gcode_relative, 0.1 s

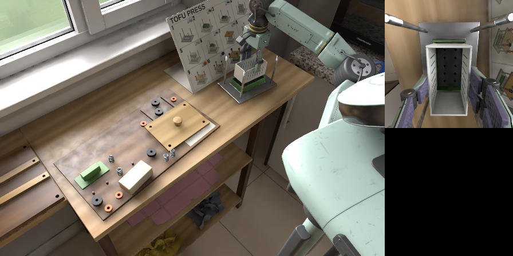R 748 -123 114, 0 0 -100, 99 15 0, 58. Base. Camera -40 484 864, 59 -27 -76, -41 -91 1

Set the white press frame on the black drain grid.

G91 G1 X-0.1 Y0.2 Z-7.2 A0.0 B0.0 C0.0 S53.5
